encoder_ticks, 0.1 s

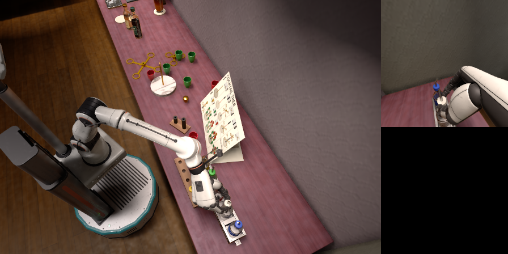R joints 69 22 79 -60 51 105, 245 -768 209, 33 -54 -77, -86 -52 0, 11, tips 21 43 176, 22 88 178, 10 65 89, -15 61 79, -31 60 72. Torso joints 403. Base. Camera -50 -840 1235, 40 35 -85, 65 -76 -1
2837,2304,2952,1371,2624,3239,11,21,43,176,22,88,178,10,65,89,-15,61,79,-31,60,72,403,0,0,2048

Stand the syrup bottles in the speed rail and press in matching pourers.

2836,2318,2947,1363,2614,3257,0,23,58,172,24,74,173,10,65,89,-15,62,79,-31,59,72,403,0,0,2048
